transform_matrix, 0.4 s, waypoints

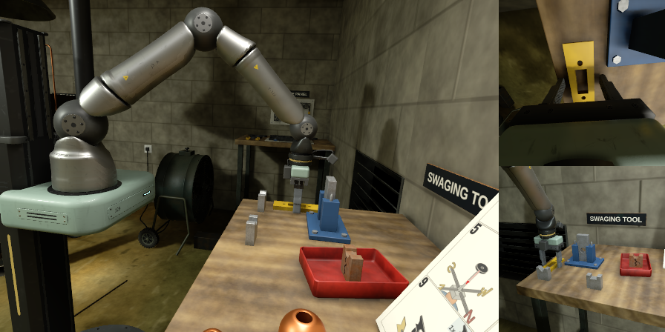R 584 169 14, 0 0 -100, 0 -100 0, 67. Camera 558 -614 278, -15 97 -20, 99 16 5
matrix: 1.000 -0.004 0.000 0.584 -0.004 -1.000 0.002 0.169 0.000 -0.002 -1.000 0.014; gripper: 0.067

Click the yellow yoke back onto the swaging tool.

matrix: 1.000 -0.004 0.002 0.584 -0.004 -1.000 0.002 0.169 0.002 -0.002 -1.000 0.013; gripper: 0.027
